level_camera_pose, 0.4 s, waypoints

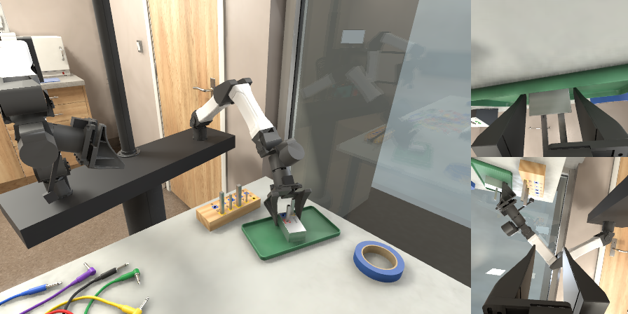R -294 304 594, 72 40 57, -64 8 76, 40. L 157 526 651, 16 66 -73, 98 -1 20, 68. Camera 1323, 0 43 90, 100 0 0
R427576398572540557436508576040 L539631413516566427598499520068

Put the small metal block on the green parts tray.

L538631414515568428598500520068
